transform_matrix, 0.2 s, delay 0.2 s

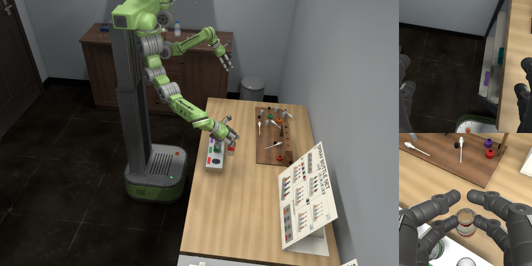R 563 -508 180, 64 38 -67, 51 -86 -1, 6, tips 18 -13 145, 18 10 144, -18 16 146, -18 -16 146. L 498 217 204, 58 9 -81, 15 -99 0, 126, tips 18 74 147, 18 -74 147, -18 -74 147, -18 74 147. Base. Camera 524 -1756 1254, -8 76 -65, 99 12 2
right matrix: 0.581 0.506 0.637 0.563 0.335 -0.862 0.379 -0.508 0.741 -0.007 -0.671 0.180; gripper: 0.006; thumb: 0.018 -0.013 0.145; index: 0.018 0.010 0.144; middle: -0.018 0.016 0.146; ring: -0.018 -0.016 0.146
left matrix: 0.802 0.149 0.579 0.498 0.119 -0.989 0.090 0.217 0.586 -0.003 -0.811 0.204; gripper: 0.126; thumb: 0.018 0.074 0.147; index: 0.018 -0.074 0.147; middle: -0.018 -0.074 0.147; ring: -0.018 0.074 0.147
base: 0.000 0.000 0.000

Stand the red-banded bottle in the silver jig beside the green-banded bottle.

right matrix: 0.555 0.579 0.597 0.497 0.385 -0.815 0.433 -0.542 0.737 -0.010 -0.675 0.171; gripper: 0.000; thumb: 0.018 -0.008 0.143; index: 0.018 0.002 0.142; middle: -0.018 0.003 0.141; ring: -0.018 -0.002 0.141
left matrix: 0.801 0.150 0.579 0.498 0.120 -0.989 0.090 0.217 0.586 -0.003 -0.810 0.205
